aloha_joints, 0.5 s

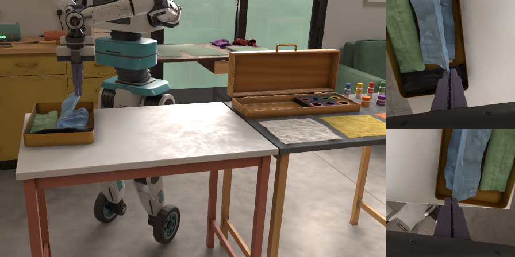R joints 121 7 -119 104 -62 61 42, 373 5 168, -1 0 -100, 65 -76 -1, 2. L joints 106 24 -115 75 110 -77 -95, 551 155 167, 0 0 -100, -64 76 0, 2. Torso joints 387. Base. Camera 1747 1252 618, -83 -43 -35, -47 88 3
[1.857, 0.423, -2.001, 1.308, 1.912, -1.348, -1.651, 0.01, 2.110, 0.114, -2.079, 1.818, -1.084, 1.067, 0.732, 0.01, 0.387, 0.000, 0.000, 0.000]

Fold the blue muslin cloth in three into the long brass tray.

[1.811, 0.498, -2.026, 1.408, 1.847, -1.278, -1.621, 0.02, 2.055, 0.028, -2.114, 1.823, -1.147, 0.986, 0.823, 0.00, 0.387, 0.000, 0.000, 0.000]
